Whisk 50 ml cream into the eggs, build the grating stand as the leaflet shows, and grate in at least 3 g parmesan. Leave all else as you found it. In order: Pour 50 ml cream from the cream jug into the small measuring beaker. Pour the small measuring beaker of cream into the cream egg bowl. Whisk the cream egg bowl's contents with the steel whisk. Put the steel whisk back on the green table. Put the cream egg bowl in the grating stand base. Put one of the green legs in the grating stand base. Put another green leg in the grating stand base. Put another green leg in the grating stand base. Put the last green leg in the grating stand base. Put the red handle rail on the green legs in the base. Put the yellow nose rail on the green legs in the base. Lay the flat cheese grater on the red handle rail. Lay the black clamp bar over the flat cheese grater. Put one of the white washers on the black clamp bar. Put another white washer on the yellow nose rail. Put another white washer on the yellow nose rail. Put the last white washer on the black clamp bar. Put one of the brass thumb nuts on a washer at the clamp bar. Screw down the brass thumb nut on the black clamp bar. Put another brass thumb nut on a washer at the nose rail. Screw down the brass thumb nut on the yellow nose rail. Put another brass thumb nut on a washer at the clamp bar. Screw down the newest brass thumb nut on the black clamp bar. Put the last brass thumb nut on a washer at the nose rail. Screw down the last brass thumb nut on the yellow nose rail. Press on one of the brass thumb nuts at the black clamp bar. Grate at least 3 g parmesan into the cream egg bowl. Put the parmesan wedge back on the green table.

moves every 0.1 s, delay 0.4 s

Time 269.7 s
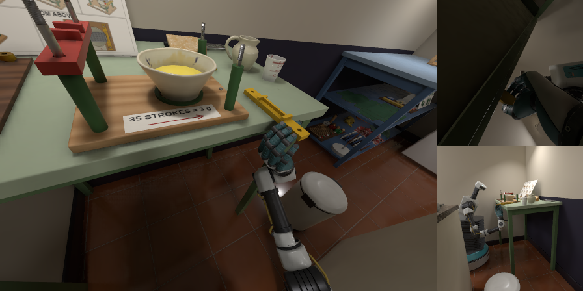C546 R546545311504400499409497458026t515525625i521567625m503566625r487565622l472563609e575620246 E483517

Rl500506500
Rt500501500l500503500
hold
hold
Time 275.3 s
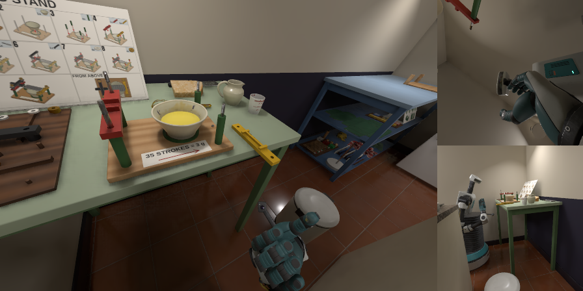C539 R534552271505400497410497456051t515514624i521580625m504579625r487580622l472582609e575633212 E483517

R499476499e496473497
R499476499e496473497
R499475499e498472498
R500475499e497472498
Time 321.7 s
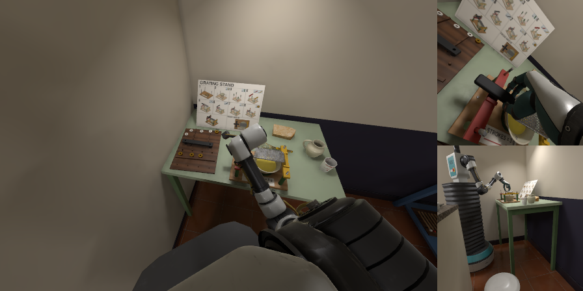C549 R535638363505600499520500598020t515530624i524566625m503563625r490543556l478542551e554631277 E474549

R499505499
R499498499
hold
Rt503534485m502479489
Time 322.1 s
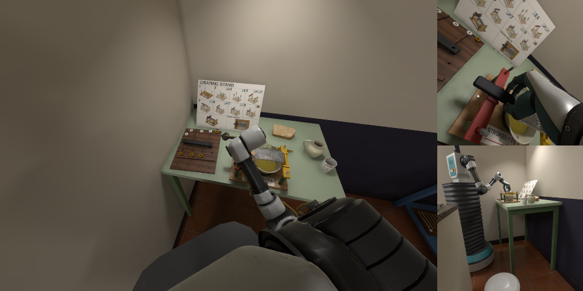C549 R535640363505600499521500598020t513529624i524565624m503564625r490543556l478542551e553632276 E474549

hold
hold
Rm505478489
hold
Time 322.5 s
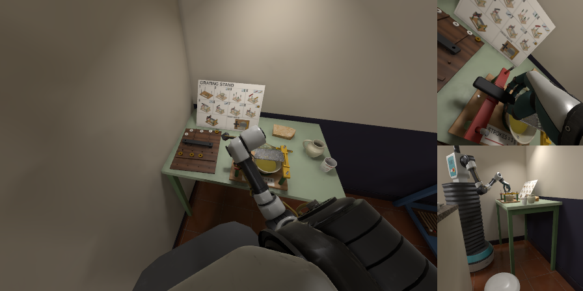C549 R535640363505600498521500598020t512529624i524565624m502564625r490543556l478542551e553632276 E474549

R499502500t507536484m506483492
R499506500
R498507499
R498507499
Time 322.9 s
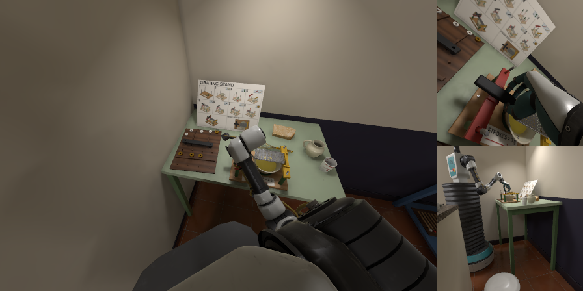C549 R535640363505600499521500598020t512529624i524565624m499562625r490543556l478542551e553632276 E474549

hold
hold
R498503499499501499500
R498500499
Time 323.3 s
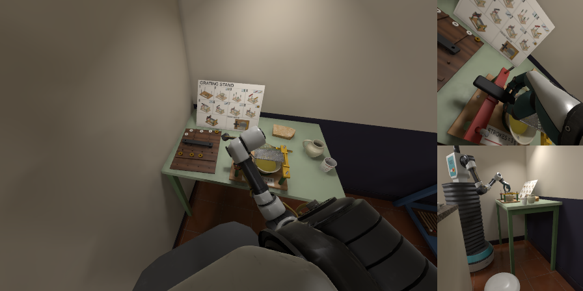C549 R535640363506600499521499598020t514530623i525565624m505564625r490543556l478542551e553632276 E474549

R499499499500503499500
R500499499500505499500
R500500499500505499500
hold
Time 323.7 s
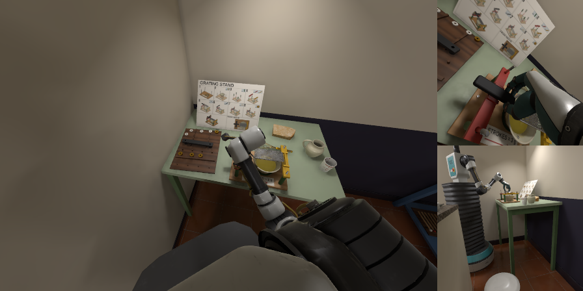C549 R535640363506600499522500598020t514530623i525565624m506564625r490543556l478542551e553632276 E474549

hold
hold
R500500500
R501502501
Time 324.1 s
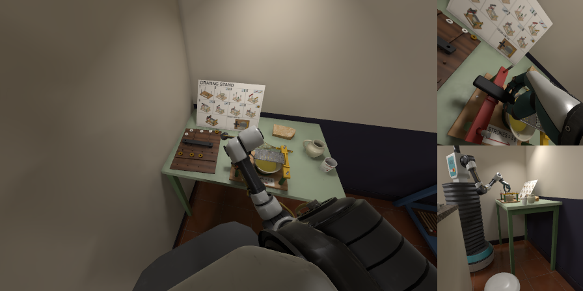C549 R536640362507600498527500596020t514530624i525565624m506564626r490543556l478542551e551632276 E474549

R501504501
R500506501
R499499500
hold
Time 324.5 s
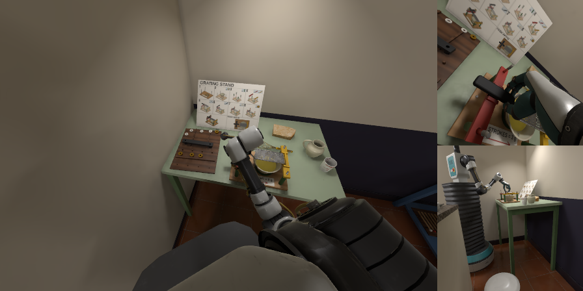C549 R536640363507600498527500596020t514530624i525565624m506564626r490543556l478542551e550632276 E474549

hold
R499499500
hold
hold
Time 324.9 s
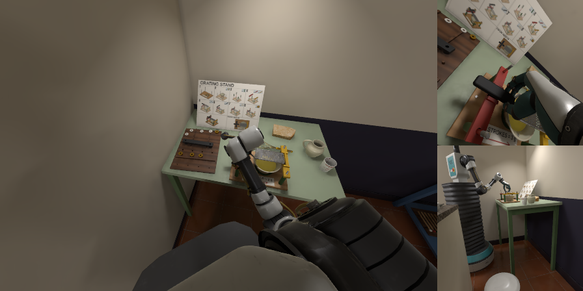C549 R536640363507600498527500596020t514530624i525565624m506564626r490543556l478542551e551632276 E474549

hold
R500499500
R500502500
R500504500
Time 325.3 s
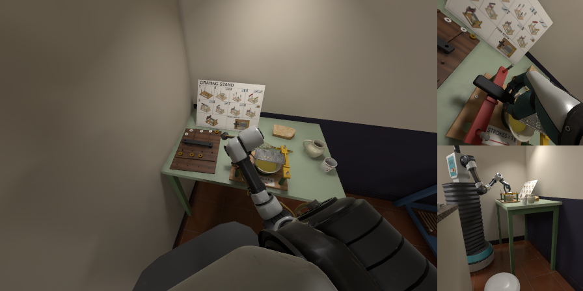C549 R536640363507600498527500596020t515530624i525565624m506564626r490543556l478542551e551632276 E474549

R499504499
R499502499
hold
R499500499
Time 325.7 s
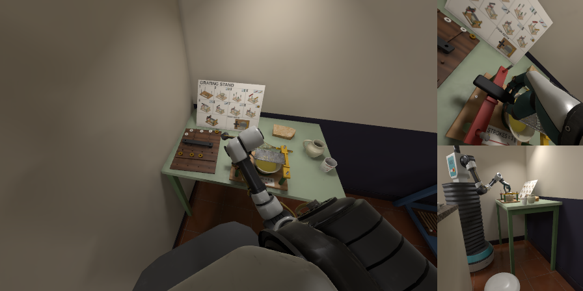C549 R536641363507600498527500596020t515530624i525566624m506564625r490543556l478542551e551632275 E474549

hold
hold
Rt502524491i497490497m500487495
Rt500506499i499498500m500497499
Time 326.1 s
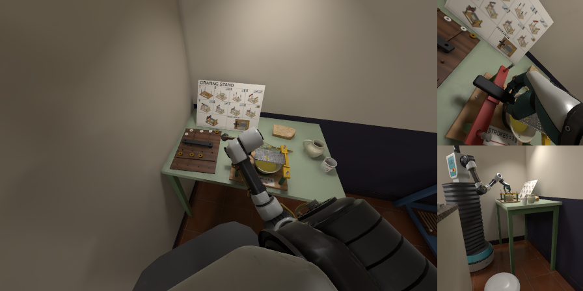C549 R536642363507600499527500596020t515530624i525566624m506564625r490543556l478542551e551632275 E474549

Rt500499500i500501500m500501500
Rt500497500i501503500m500504500
Rt500493500i501507500m500508500r500500501l500500501
Rt500489500i500512501m500512500r500498504l501498503
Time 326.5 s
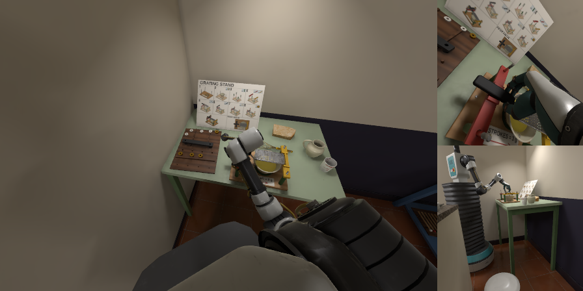C549 R536642363507600499527499596021t515530624i525566625m506564625r490543556l478542551e551632275 E474549

Rt500491500i499508500m500508499r500499503l500499503
Rt500496500i499502500m500503499r500498506l501498505
Ri499498500l500499503
Rm500499500r500500504
